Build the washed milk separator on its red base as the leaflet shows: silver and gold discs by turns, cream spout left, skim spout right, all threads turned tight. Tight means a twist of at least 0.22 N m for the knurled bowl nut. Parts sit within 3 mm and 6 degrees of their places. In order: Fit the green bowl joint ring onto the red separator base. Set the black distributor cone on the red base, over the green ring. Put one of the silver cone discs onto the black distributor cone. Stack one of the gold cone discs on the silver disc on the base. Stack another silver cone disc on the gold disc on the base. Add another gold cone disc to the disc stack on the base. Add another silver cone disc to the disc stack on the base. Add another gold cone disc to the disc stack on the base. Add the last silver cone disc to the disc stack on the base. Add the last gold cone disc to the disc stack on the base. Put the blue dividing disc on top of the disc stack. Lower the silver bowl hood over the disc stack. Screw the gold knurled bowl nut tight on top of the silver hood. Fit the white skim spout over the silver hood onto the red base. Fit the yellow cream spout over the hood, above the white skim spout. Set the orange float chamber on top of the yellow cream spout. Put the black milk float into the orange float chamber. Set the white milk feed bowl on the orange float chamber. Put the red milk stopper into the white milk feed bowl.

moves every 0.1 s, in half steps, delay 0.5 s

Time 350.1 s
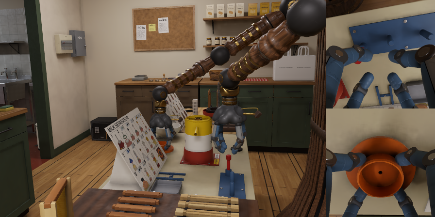C511 R492636663500600500417500444074t500453678i547500678m500546678r453500678e580519698 L563607553501600500540500408046t500533679i533500679m500467679r467500678e599487468

R504402501
R504396501e489460541
R504396501e487456536
R504396499e487456529
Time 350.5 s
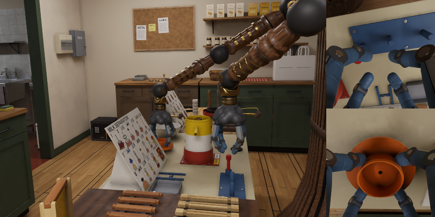C511 R492630663499600500417500444074t500453678i547500678m500546678r454500678e579517702 L563607552501600500540500408046t500533679i533500679m500467679r467500678e599487468

R508396495e487460523
R517398487e492462523
R534408476e494468521
R548418462e496476516
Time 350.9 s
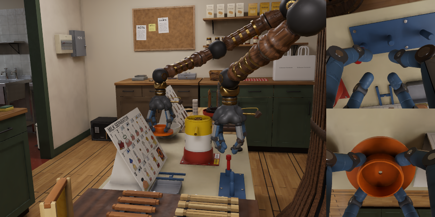C511 R492607663499600500417499444074t500453678i547500678m500546678r454500678e578508718 L563607553501600500540500408046t500533679i533500679m500467679r467500678e599487468

R561438450e497488508
R572460441e498498499
R579480435e502510494
R582496434499502497500e502518488
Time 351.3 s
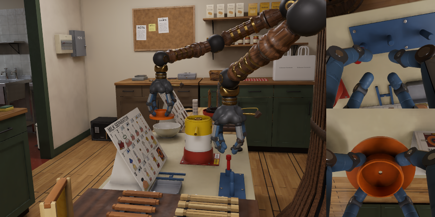C511 R496585660499600500417499444074t500453678i547500678m500546678r454500678e578500726 L563607553501600500540500408046t500533679i533500679m500467679r467500678e599487468

R582506434e502524482
R581508436e501522479
R580510438i476498491m502477492e499522474
R578510439e499524472
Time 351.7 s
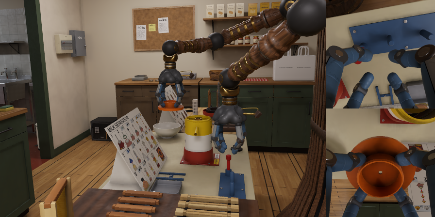C511 R508576650499600500417499444074t500453678i547500678m500546678r454500678e578499728 L563607553501600500540500408046t500533679i533500679m500467679r467500678e599487468

R566508447e499520474
R550506463e497512478
R531502479
hold
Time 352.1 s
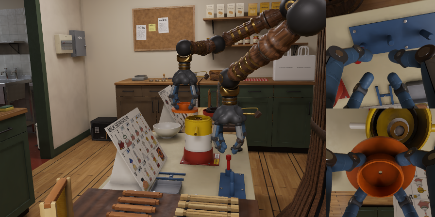C511 R528578634499600500416499445074t500453678i547500678m500546678r454500678e579504725 L563607553501600500540500408046t500533679i533500679m500467679r467500678e599487468

R504498499
hold
hold
R503508503
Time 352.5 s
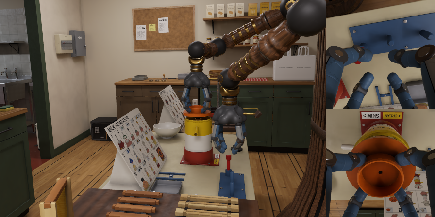C511 R539580625499600500417500445074t500453678i547500678m500546678r454500678e579507721 L563607552501600500540500408046t500533679i533500679m500467679r467500678e599487469

R505518504
R506520502
R504518501
R501516503
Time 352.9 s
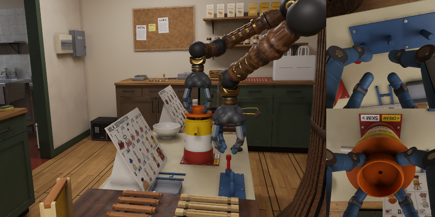C511 R539580624500600500417500445074t500453678i547500678m500546678r454500678e579507721 L563607553501600500540500408046t500533679i533500679m500467679r467500678e599487469

R501512503
hold
hold
hold
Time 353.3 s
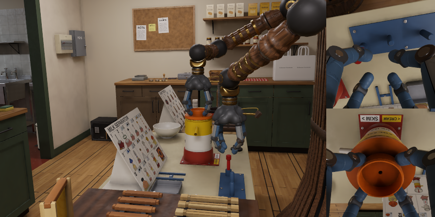C511 R539583624500600500417500445074t500453678i547500678m500546678r454500678e580509721 L563607553501600500540500408046t500533679i533500679m500467679r467500678e599487469

R504500501t500513496i482499494m501483494r517499494
Rt500504499i494500499m500494499r506500499
Rt500499500i501500500m500501500r499500500
Rt500499500i501500500m500501500r499500500
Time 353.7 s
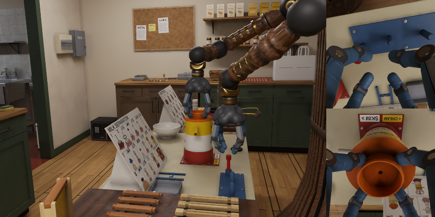C511 R539586625500600500417500445074t500453678i547500678m500546678r454500678e581510720 L563607553501600500540500408046t500533679i533500679m500467679r467500678e599487469

Rt500498500i501500500m500501500r498500500
Rt500498500i502500500m500502500r498500500
Rt500494500i506500500m500507500r494500500
Rt500494500i509500500m500508500r493500500
Ri509500500m500509500
Ri507500501m500507501r496500501
R502498501t500499501i505500501
Rm499503501r498500501
R502496501m499501500
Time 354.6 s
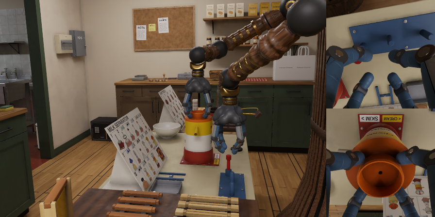C511 R539586625500600500417500445082t500448678i550500678m500550678r450500678e581511721 L563607553501600500540500408046t500533679i533500679m500467679r467500678e599487469

R504478501i501500500m499500500r499500501
R503456503i498500500m500498500
R501448503i497500500m500497500r501500500e487474502
R502454501i497500500e485474499
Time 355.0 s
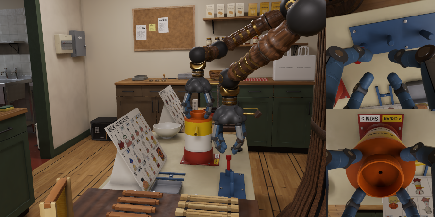C511 R539586624500600500417500445097t500443679i560500679m500559679r443500679e581511720 L563607553501600500540500408046t500533679i533500679m500467679r467500678e599487469

R504472501i498500500
hold
hold
hold
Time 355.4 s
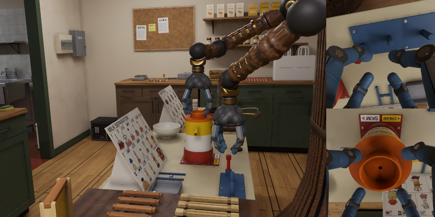C511 R539580625500600500417500445096t500443679i560500679m499559679r442500680e580509721 L563607552501600500540500408046t500533679i533500679m500467679r467500679e599487469

R504498501
R504494501t500503500i497500500m501497500r504500500
R506476502t500509500i491500500m501491500r509500500
R511460506t500513500i488500500m500488500r513500500
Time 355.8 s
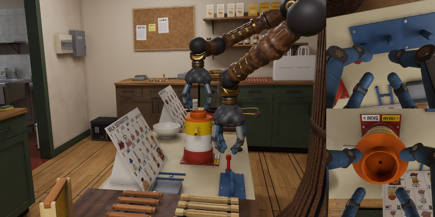C511 R539575625500600500417500445094t500443679i557500679m499557679r443500679e579505722 L563607553501600500540500408046t500533679i533500679m500467679r467500678e599487469

R530462517t500513500i487500500m500488500r513500500
R551476529t500513500i487500500m500487500r513500500
R571504539t500513500i487500500m500487500r513500500e529514544
R585528548t500513500i487500500m500487500r513500500e539524550
R590540550t500512499i487500499m500487499r513500499e549532554
